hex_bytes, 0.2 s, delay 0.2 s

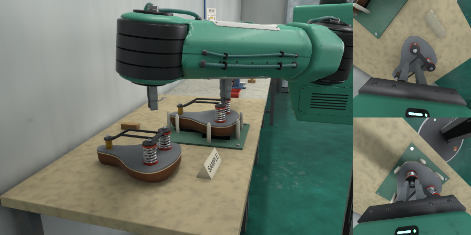R 173 271 1103, 0 100 -1, 52 0 -86, 16. L -75 227 830, 0 100 0, 29 0 -96, 17. Base. Camera 414, -1 31 95, 100 3 0

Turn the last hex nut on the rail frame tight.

8027FA8098018018B6FFF800800800800800800D77800800800
